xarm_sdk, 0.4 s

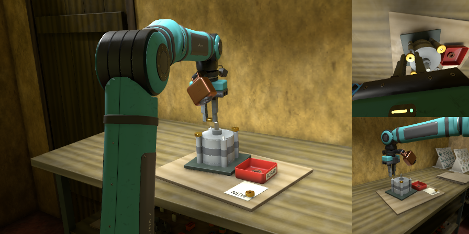R 761 181 147, 0 0 -100, 11 -99 0, 22. Camera -375 -445 509, 80 54 -26, 54 -84 -7
arm.set_servo_cartesian([761.4, 181.5, 147.1, 179.8, 0.3, 6.1])
arm.set_gripper_position(169)

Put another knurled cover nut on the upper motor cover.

arm.set_servo_cartesian([763.0, 179.6, 138.4, 179.8, 0.3, 6.1])
arm.set_gripper_position(0)
